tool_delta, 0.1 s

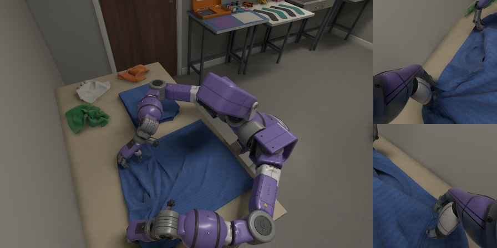R -241 875 564, -2 100 -2, -88 -3 -48, 45, tips 15 17 125, 21 77 125, 4 77 126, -13 77 122. L -154 869 247, -4 100 0, 99 4 -11, 0, tips 16 -46 121, 20 -59 126, 3 -53 124, -13 -51 122. Base. Camera 1697, 1 73 69, 100 -2 0

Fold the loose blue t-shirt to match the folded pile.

R500500502500500500501t500500500i500500500m500500500r500500500 L500500500t504472484i499526488m502507496r500501499
